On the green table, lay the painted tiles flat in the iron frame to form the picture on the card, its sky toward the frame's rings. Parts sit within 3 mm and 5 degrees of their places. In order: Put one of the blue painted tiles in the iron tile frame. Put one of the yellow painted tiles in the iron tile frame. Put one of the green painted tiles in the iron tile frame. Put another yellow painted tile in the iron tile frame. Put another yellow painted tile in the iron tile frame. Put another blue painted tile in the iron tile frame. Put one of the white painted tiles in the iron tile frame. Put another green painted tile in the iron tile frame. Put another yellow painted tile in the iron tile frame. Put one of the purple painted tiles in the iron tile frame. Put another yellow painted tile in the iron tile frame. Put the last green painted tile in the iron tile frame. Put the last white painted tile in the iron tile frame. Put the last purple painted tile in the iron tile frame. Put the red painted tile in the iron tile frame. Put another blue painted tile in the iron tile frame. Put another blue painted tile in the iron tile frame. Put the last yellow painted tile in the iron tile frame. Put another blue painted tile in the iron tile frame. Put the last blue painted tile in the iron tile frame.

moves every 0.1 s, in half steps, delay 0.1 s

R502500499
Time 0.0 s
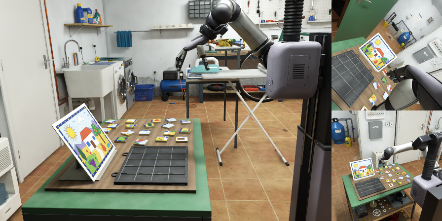C516 R523532495500600500400500506080t513490603i518589604m503590605r489590602e570482566

hold
Ri501500500r500491501
Rm501500500r500464495
Ri502500500m502500500r502446473
Rr502455456
Rr502478459
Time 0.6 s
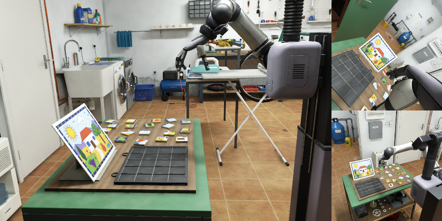C516 R523533495500600500400500506080t513490603i519589604m504590605r489556597e570482566

Rr501496477
hold
Rr500500497
B500499502
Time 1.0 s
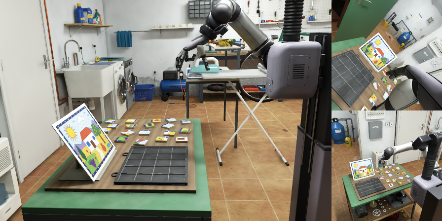C516 R523533495500600500400500506080t513489603i520589604m505590605r492534557e570482566

B500498508
B500496516
R500498500 B500494524
B499492531
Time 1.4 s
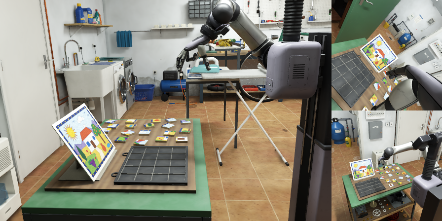C516 R524533493500600500400500504080t513489603i520589604m505590605r491534555e569482565

B499490539
B500488546
B500486552
B499485558
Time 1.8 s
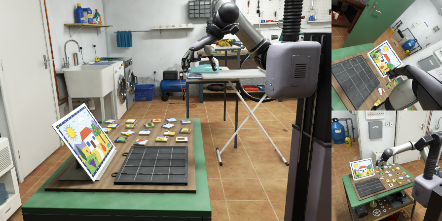C516 R529532485500600500400500492080t513489603i520589604m505590605r491534555e565482562

B499483564
B500482568
B500481572
B500480576
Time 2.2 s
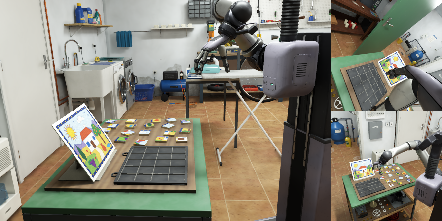C516 R539532473500600500404500474080t513489603i520589604m505590605r491534555e560482555

B500479579
B500479581
B500479582
B500478582
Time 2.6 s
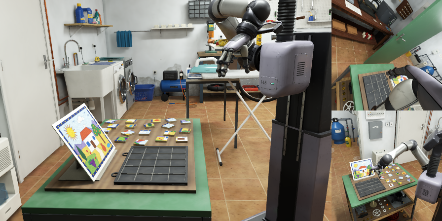C516 R554532461500600500413500451080t513489603i520589604m505590605r491534555e555482546

B500478582
B500479581
B500480579
B500480576
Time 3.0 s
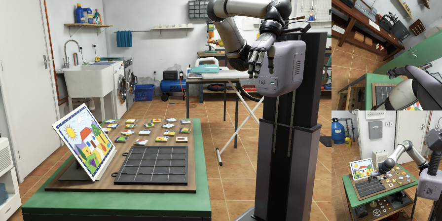C516 R573532452500600500427500431080t513489603i520589604m505590605r491534555e552482535

B500481573
B500482569
B500483564
B499484558
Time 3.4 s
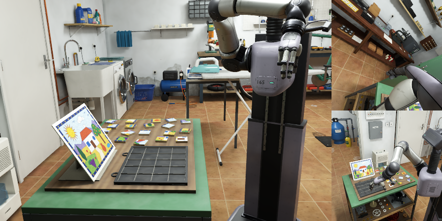C516 R591532449500600500445500417080t513489603i520589604m505590605r491534555e552482525

B499486552
B500488546
B500490540
B500492532
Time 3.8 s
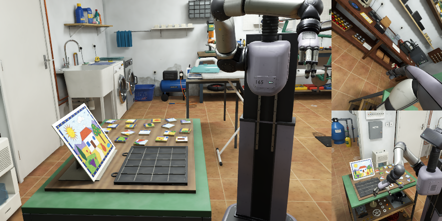C516 R604532449500600500459500409080t513489603i520589604m505590605r491534555e553482518

B500494524
B499496517
B499498509
hold
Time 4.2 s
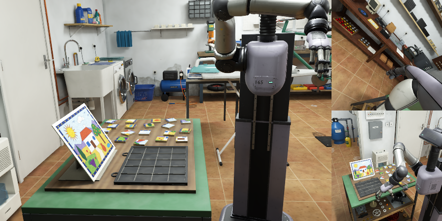C516 R610532450500600500466500406080t513489603i520589604m505590605r491534555e555482514

hold
hold
R500500500
R496502493494504500500
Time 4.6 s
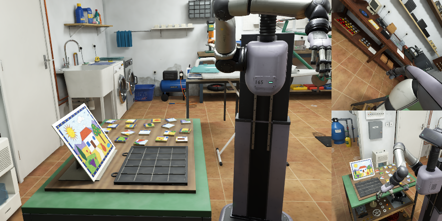C516 R611532450500600500467500406080t513489603i520589604m505590605r491534555e555482514

R490506479489508499500
R482510460480514499500
R471516443470518496500
R461518428462520493500e504500499
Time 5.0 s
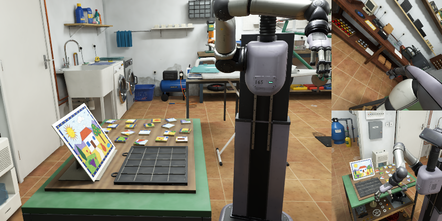C516 R609533447501600494463495407080t513489603i520589604m505590605r491534555e555482514

R452520417455520491500e506498500
R445520412450518491500e508498501
R438520411445514489500e509500498
R434524414447506488500e507500499
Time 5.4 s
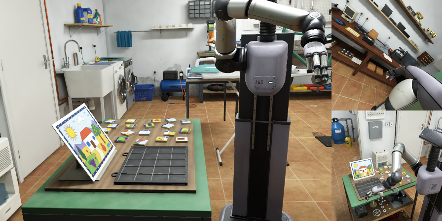C516 R602537432503595470452475416080t513489603i520589604m505590605r491534555e556482514

R429530424452498484500e507500499
R425538438462490483500e507500499
R419550456473486484500e506498500
R412564475488482484500e506498500
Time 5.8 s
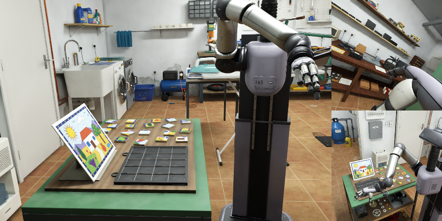C516 R590541418510582444448457426080t513489603i520589604m505590605r491534555e557482513

R402578497504484483500e506498500
R385588520521488484500e505496503
R368594543535498485500e505494503
R351594566546510489500e507494505
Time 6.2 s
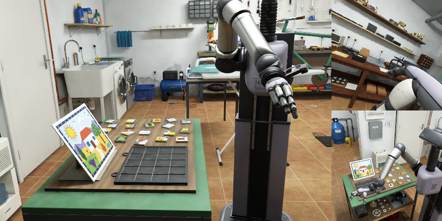C516 R574554415523580445451460422080t513489603i520589604m505590605r491534555e558482513

R336586586553522494500e507494505
R327574602555534500500e508494506
R322558615555544505500e510492505
R324538621550550509500e510494505
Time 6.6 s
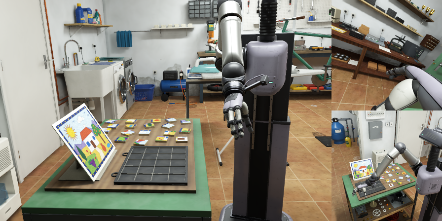C516 R547570429524591467443486419080t513489603i520589604m505590605r491534555e558481514

R334520623545554512500e510494505
R351504618537554515500e511496504
R370492610531550518500e511496504
R393484593524544519500e510496502
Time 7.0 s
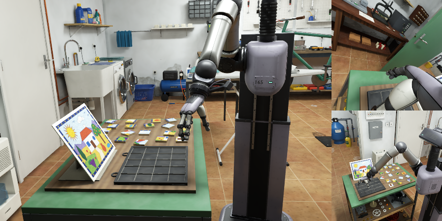C516 R518575450512599488421503439080t513489603i520589604m505590605r491534555e559480516

R418482574517534517500e507498502
R447486551510524512500
R471490531507514508500
hold
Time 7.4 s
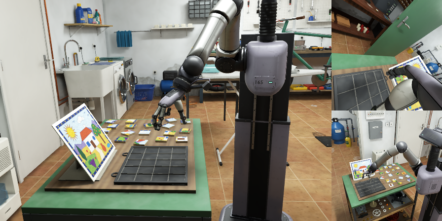C516 R501573465502600498409501458080t513489603i520589604m505590605r491534555e559479516

hold
hold
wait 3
R504498499
hold
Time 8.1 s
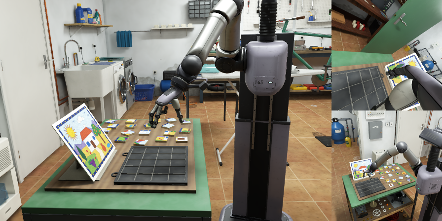C516 R499573466500600500408500460080t513489603i520589604m505590605r491534555e560479516

R504496499
hold
R503498500
hold
hold
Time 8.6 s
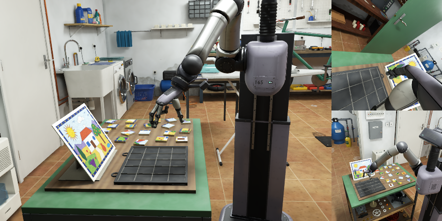C516 R500572466500600500408500460080t513489603i520589604m505590605r491534555e560479516

R503504521500494500500t500507501i500492501m500493500
R502508546500486500500t500512501m500488500
R504516578500476500500t500508501
R503522604500466500500t500505500i500495500m500495500
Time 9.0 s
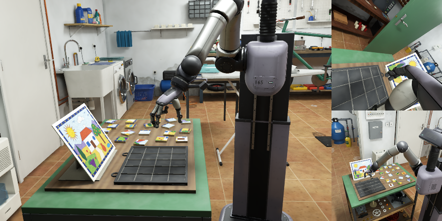C516 R500573470500600500410500456071t513498605i520582605m505581605r491534555e560478517

R497530627500456500500t500504500i500498500
R490534641500450500500t500517501i500491501m500493500r500500498e452488531
R475538646500446500500t500505500i500498500m500497500r501500500e422496536
R464538645500446500500t500498500m500499500r500500501e396502548
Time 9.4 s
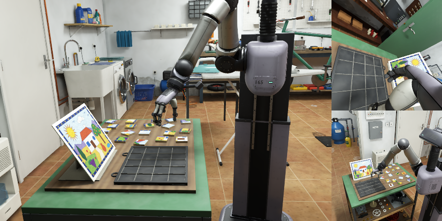C516 R498579492500600500424500434056t513507605i520576606m505576605r491534555e557475522

R464538648500448500500m500503500r500500501e384510561
R471536650500452500500e387514569
R489534652502454499500e401520570
R506532654502456499500
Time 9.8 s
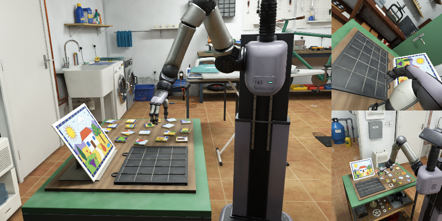C516 R492585517499600499448499415062t513502605i520577605m505577605r492534556e539476532

R526532652502456499500
R540532650500456500500
R548532647500454500500
R549534645502454499500
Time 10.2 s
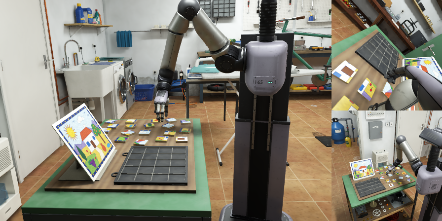C516 R496591543500600499472499404062t513502605i520577605m505577605r492534555e525480543

R539534649502452499500e432558562
R528536651503450500500e433568569
R516536653503448500500e438574572
R510536652503448500500
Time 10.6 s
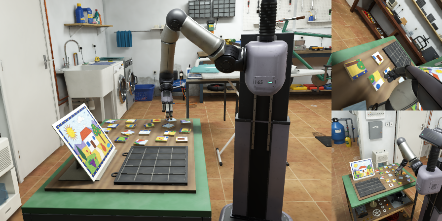C516 R502597569500600499501499400062t513502605i520577605m505577605r492534555e513490554

R506528641502452499500
R505520625502458499500
R503518598500468500500
R505520573501476502500
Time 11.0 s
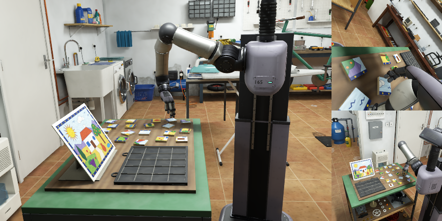C516 R503602592500600499528499404062t513502605i520577605m505577605r492534555e504503565

R504516541
R503508519
R501502504
hold
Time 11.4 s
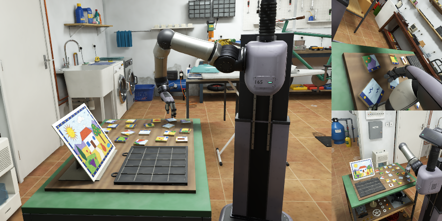C516 R503604600500600499535499406062t513502605i520577605m505577605r492534555e502509570

hold
hold
hold
R499498496
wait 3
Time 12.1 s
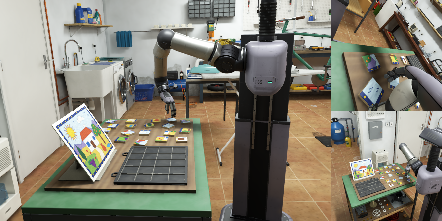C516 R503604600500600500535500406062t513502605i520577605m505577605r492534555e502509569

R500512497502498499500
R500522497
R502530499
R502530499
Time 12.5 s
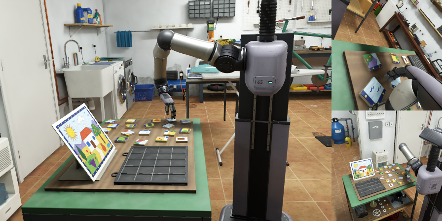C516 R503607599500600500536500407062t513502605i520577605m505577605r492534555e502510570

R502526499
R502520499
R502516499
R502512499
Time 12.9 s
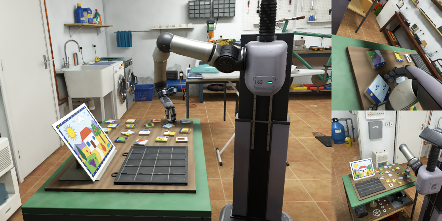C516 R503611599501600500536500407062t513502605i520577605m505577605r492534555e501513572

hold
hold
hold
Rt500507500i500492500m500491500
R502500499t500510500i500489500m500489500
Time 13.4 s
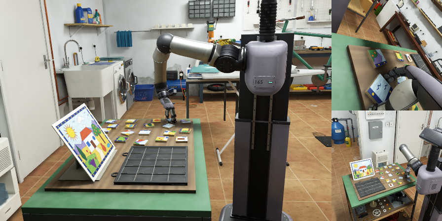C516 R503612599500600500536500407062t513502605i520577605m505577605r492534555e501514572

Rt500510500
R502498499t500509500m500495500
R502488499t500503500i500500499m500496500e504488502
R500476494t500502500i500498500m500499500
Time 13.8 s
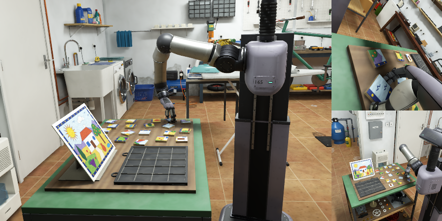C516 R503612600500600500536500407048t513507605i520568605m505568605r492534555e501513572

R494464478500502500500t501505500i500495500m500497500r500500498
R486456456501504502500t501510499i499493500m500496499
R476458423501510502500r500500497
R466464397503514500500t501512499i499493499m500494499
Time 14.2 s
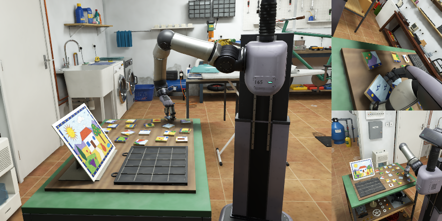C516 R502607597500600500535500406046t513508605i520567605m505567605r492534554e503509570

R458472372503518500500i500492499r500500498e525442441
R452478359503520500500r500500498e528446441
R448486349504520502500t500512499r500500498e528454444
R449492346504520502500
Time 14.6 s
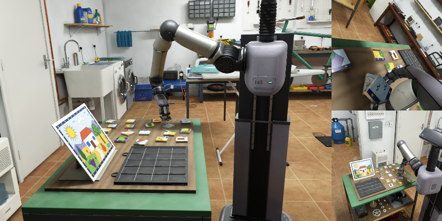C516 R495602577500600502526502404045t513508605i520566605m505567605r492534552e506499559

R449496346504520502500r500500498
R449496346501522502500
R449498346501522502500e516492449
R449498346501522502500r500501498e515500447
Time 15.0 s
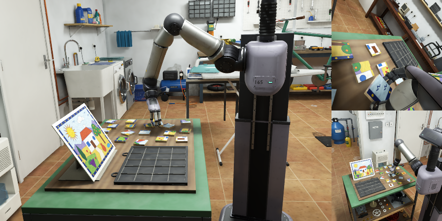C516 R485602551500600505514505401045t512508605i520566605m505567605r492534549e511494549

R449498346503520500500e514508443
R447498347503520500500e513516436
R451506358503520500500e509528437
R458514375501518502500t501512499r500501499e504536441
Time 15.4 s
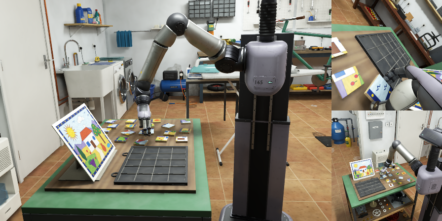C516 R476602525501600507502507400045t512508605i520566605m505567605r492535548e513495539

R467522401501514502500e499540453
R477524427500510503500
R487518458
R494508481
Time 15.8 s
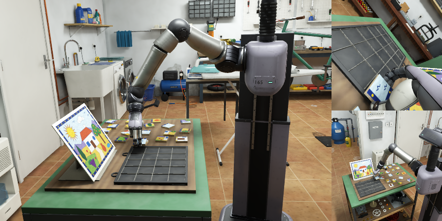C516 R470606505501600509493509401045t512508605i520566605m505567605r492536547e513502529

hold
hold
hold
hold
hold
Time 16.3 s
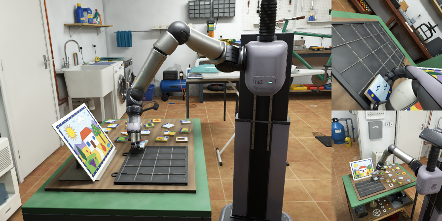C516 R469606504501600508492508401045t512508605i520566605m505567605r492536547e513503529

R503496503
hold
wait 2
R503508500503502500500
R502518499506504500500
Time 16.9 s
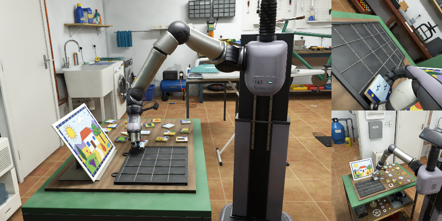C516 R469606504501600508492508401045t512508605i520566605m505567605r492536547e513502529

R502520499
R500516500
hold
R503504500
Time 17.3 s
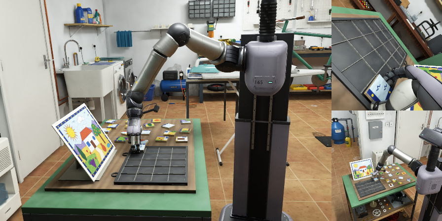C516 R469609504501599511490511401045t512508605i520566605m505567605r492536547e513504528

R503500500t502512499i499493499
hold
hold
Rt501506500i500496500m500497500
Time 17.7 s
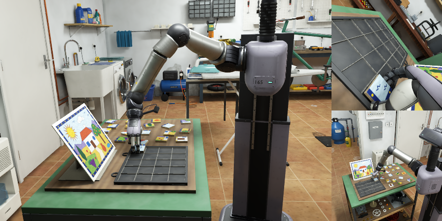C516 R469610504501599510490510401045t513508605i520566605m505567605r492536547e513505528

Rt499500500i501500500m500500501
Rt499499500i500502500m500502500
Rt499498500i500503500m500503500
Rt500497500i500504500m500504500
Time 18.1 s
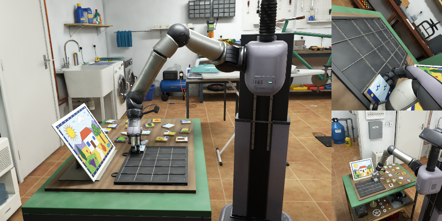C516 R469610504501599510490510401048t513507605i521567605m505567605r492536547e513505528

Rt500493500i500509500m500509500r500499502
Rt500495500r500499504
Rt500497500r500499504
Rm500502500r500499505
